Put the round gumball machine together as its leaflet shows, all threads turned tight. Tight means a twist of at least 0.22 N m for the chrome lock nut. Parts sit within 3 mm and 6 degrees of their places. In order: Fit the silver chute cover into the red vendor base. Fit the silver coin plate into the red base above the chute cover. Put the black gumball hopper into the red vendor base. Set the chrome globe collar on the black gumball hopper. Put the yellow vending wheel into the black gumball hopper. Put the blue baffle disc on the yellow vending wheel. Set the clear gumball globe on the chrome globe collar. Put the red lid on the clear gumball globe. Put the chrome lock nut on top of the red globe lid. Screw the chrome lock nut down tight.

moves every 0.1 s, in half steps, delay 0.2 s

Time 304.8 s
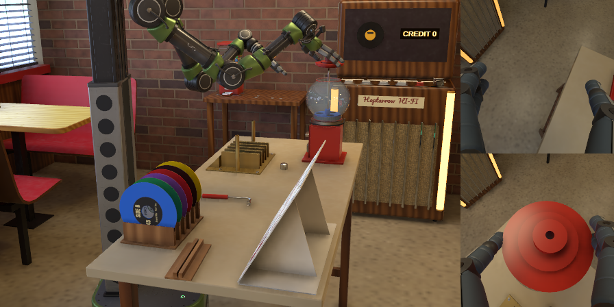C517 R597576816566570529546493411106t500450645i512573647m488574644e496580764 L560600923574567508511500401126t500574645i512428647m488428647e460604885

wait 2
R498500498
hold
R498504498
R496504498
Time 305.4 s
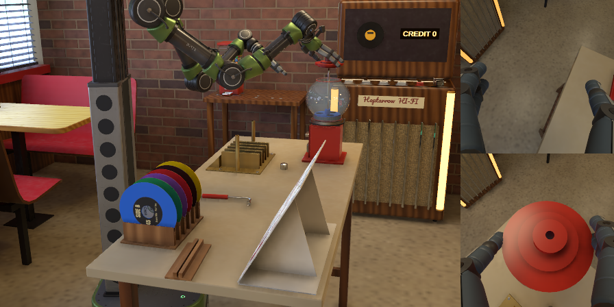C517 R597576816566570529546493411106t500450645i512573647m488574644e496580764 L560600923574567508511500401126t500574645i512428647m488428647e460604885

R496506498
R496508498
R498508496
R498510496
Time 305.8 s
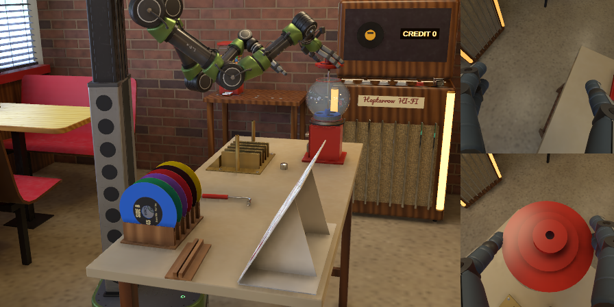C517 R597577816566570529546493411106t500450645i512573647m488574644e496580764 L560600923574567508511500401126t500574645i512428647m488428647e460604885

hold
hold
hold
R496498498
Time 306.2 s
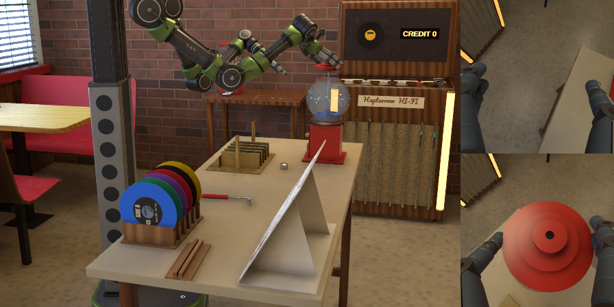C517 R597579816566570529546493411106t500450645i512573647m488574644e495581764 L560600923574567508511500401126t500574645i512428647m488428647e460604885

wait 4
R496496498
hold
hold
R496504498
R498512498
R498520498
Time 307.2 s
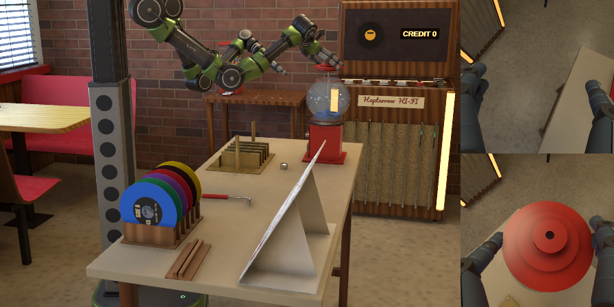C517 R597579816566570529546493411106t500450645i512573647m488574644e495581764 L560600923574567508511500401126t500574645i512428647m488428647e460604885

R498524498
R496528498
R496532498
R496534498
